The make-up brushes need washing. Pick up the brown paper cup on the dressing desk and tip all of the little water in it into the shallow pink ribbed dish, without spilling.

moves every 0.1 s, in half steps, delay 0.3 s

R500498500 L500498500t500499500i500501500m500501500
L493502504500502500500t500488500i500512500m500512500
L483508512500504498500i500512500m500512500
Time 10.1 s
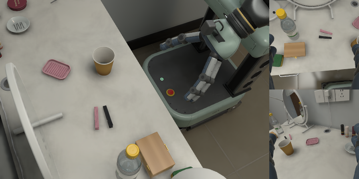C558 R458644469470508405407519531126t500425646i512574647m488574647e501637523 L537627340436573477466500594126t500575645i512426647m488426647e589593372

L464520528501510496500t500493500i500502500m500502500
L442532546501516494500t500491502i500506502m500506502
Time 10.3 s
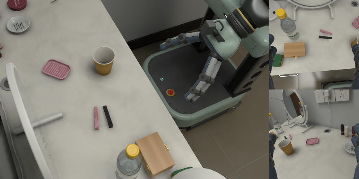C558 R458644469470508405407519531126t500425646i512574647m488574647e501637523 L537627340436573477467500594125t500572646i512430647m488430647e589593372

L428542561499520494500t500500499i500503500m500503500
L419548571499524494500t500500499i500503499m500503499
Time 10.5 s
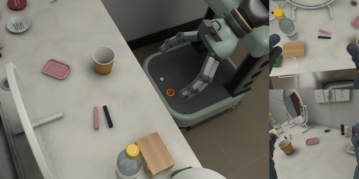C558 R458644469470508405407519531126t500425646i512574647m488574647e501637523 L536628341436573478468500595110t500564646i512437647m488437647e588593373

L420554577500524492500t500501499i500501499m500501499
L421558582502526492500t500486502i500509501m500509501
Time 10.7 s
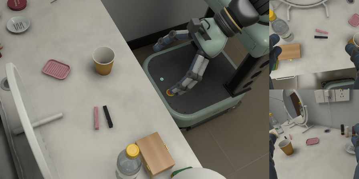C558 R458644469470508405407519531126t500425646i512574647m488574647e501637523 L529632346436575482474501597105t500561647i512438648m488438648e582596375

L426562585502526492500t500499500i500501500m500501500
L432564587502526492500t500503499i500498499m500498499
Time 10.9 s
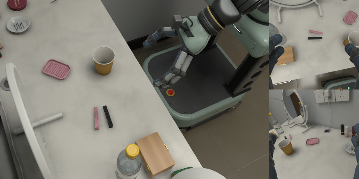C558 R458644469470508405407519531126t500425646i512574647m488574647e501637523 L524635351437576485479501598106t500563646i512439647m488439647e579597376

L438566588500526492500
L442570587500526492500
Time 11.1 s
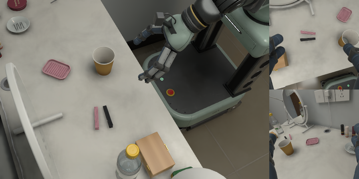C558 R458644469470508405407519531126t500425646i512574647m488574647e501637523 L515642360438578492488501599095t500555647i512444648m488444648e571602381

L448576586500526492500t500501500i500499500m500499500
L455580586502528492500
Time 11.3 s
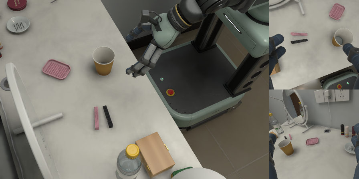C558 R458644469470508405407519531126t500425646i512574647m488574647e501637523 L510647368439579496496501600104t500561646i512440647m488440647e566605385

L464582580502528492500
L474580568502526492500
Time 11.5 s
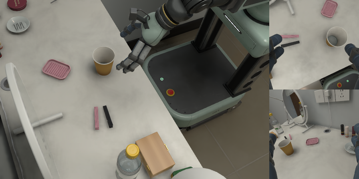C558 R458644469470508405407519531126t500425646i512574647m488574647e501637523 L505654375441581501504502600106t500562645i512439646m488439646e561610388

L484568550502520492500
L491552531501514494500
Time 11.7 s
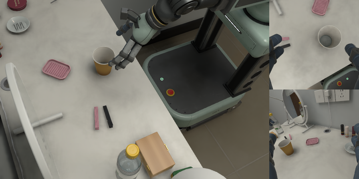C558 R458644469470508405407519531126t500425646i512574647m488574647e501637523 L502661382444582506512501599106t500562646i512439647m488439647e557615391

L496532518
hold
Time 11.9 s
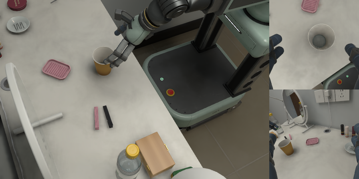C558 R458644469470508405407519531126t500425646i512574647m488574647e501637523 L500666387445583509517501599106t500562646i512439647m488439647e556617392

hold
hold
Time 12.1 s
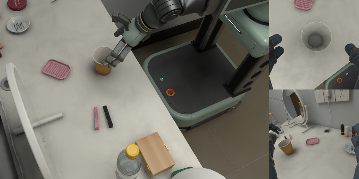C558 R458644469470508405407519531126t500425646i512574647m488574647e501637523 L499670389447584511521500598106t500562646i512439647m488439647e554620394

hold
hold
